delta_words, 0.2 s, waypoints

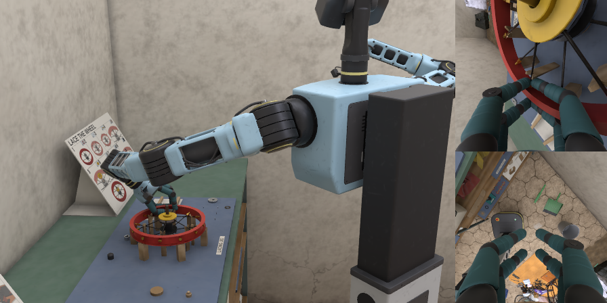R 402 350 1558, 0 100 0, 80 0 59, 13, tips 19 -14 131, 19 15 131, -19 15 131, -19 -14 131. L -185 599 1359, 66 72 23, -70 70 -18, 0, tips 19 7 129, 19 -8 130, -19 -5 129, -19 5 129. Base. Camera 683, -1 30 95, 100 2 0

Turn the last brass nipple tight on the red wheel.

R right 0t500501500i500500500m500499500 L down 1 tipright 2t500487493i500521489m500519489r500481489 B500500500
